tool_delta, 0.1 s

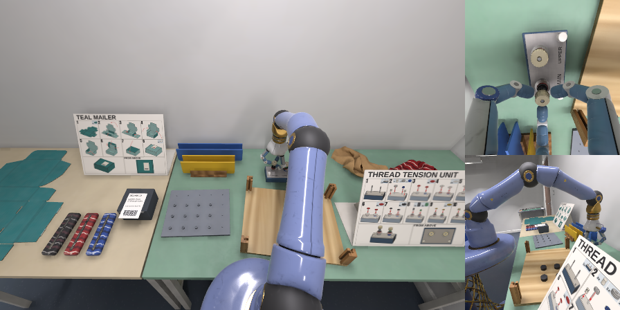R 199 708 675, 1 100 -1, -56 0 -83, 29, tips 0 -23 132, 20 11 133, -19 11 132. Base. Camera 789, 0 69 72, 100 0 0

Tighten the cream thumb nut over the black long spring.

R500500501500500500498t500503500i498499500m502499500
